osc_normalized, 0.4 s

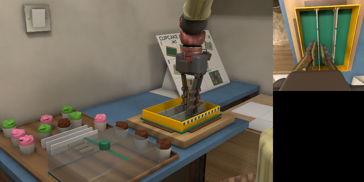R 302 -686 66, 0 0 -100, 91 -41 0, 14. Camera 125 243 393, 35 -89 -28, -93 -36 0

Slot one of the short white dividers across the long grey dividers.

[0.077, 0.078, 0.166, 0.000, 0.000, 0.000, 0.79]
